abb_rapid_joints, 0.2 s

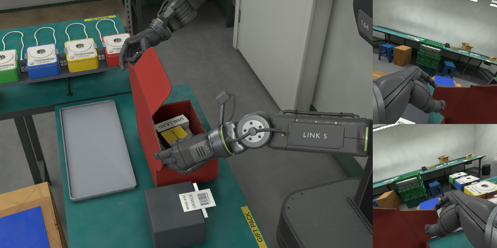R joints 92 40 -111 75 43 -15 126, 728 -164 184, 37 73 -57, 89 -46 0, 21, tips 13 17 105, 13 63 105, 5 37 62, -8 33 55, -18 33 50. L joints 82 43 -92 77 52 -22 106, 724 168 190, 37 -73 -57, -89 -45 0, 20, tips 13 -17 105, 13 -62 106, 5 -36 62, -8 -34 55, -18 -33 50. Torso joints 707. Base. Camera 878 851 852, -21 -73 -65, -96 29 -1
T_ROB_R: MoveAbsJ [91.9,39.9,-110.6,75.4,43.3,-15.5,125.9], vmax, fine, tool0;
T_ROB_R: g_MoveTo 20.6;
T_ROB_R: Set_thumb [12.7,16.6,104.7];
T_ROB_R: Set_index [12.7,62.8,105.5];
T_ROB_R: Set_middle [5.0,36.7,61.9];
T_ROB_R: Set_ring [-8.4,33.5,55.1];
T_ROB_R: Set_little [-18.3,32.8,49.8];
T_ROB_L: MoveAbsJ [81.9,42.8,-92.5,76.8,51.8,-22.4,105.7], vmax, fine, tool0;
T_ROB_L: g_MoveTo 19.7;
T_ROB_L: Set_thumb [12.9,-16.7,104.7];
T_ROB_L: Set_index [12.6,-61.8,105.9];
T_ROB_L: Set_middle [4.8,-36.2,62.0];
T_ROB_L: Set_ring [-8.5,-33.6,55.1];
T_ROB_L: Set_little [-17.9,-32.8,50.5];
Set_torso [707.4];
Set_base [0.0,0.0,0.0];

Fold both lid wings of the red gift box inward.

T_ROB_R: MoveAbsJ [91.4,39.1,-110.2,74.5,43.2,-15.6,126.1], vmax, fine, tool0;
T_ROB_R: g_MoveTo 14.8;
T_ROB_R: Set_thumb [12.7,20.6,104.7];
T_ROB_R: Set_index [12.7,57.8,105.5];
T_ROB_R: Set_middle [5.0,36.8,61.9];
T_ROB_R: Set_ring [-8.5,33.5,55.8];
T_ROB_R: Set_little [-18.1,32.8,49.8];
T_ROB_L: MoveAbsJ [80.6,40.4,-91.6,74.5,50.0,-22.2,106.8], vmax, fine, tool0;
T_ROB_L: g_MoveTo 12.6;
T_ROB_L: Set_thumb [12.9,-20.7,104.7];
T_ROB_L: Set_index [12.6,-53.8,105.9];
T_ROB_L: Set_middle [5.2,-36.4,61.9];
T_ROB_L: Set_ring [-8.5,-33.6,54.9];
T_ROB_L: Set_little [-17.5,-33.5,50.2];
Set_base [-0.1,0.0,0.0];
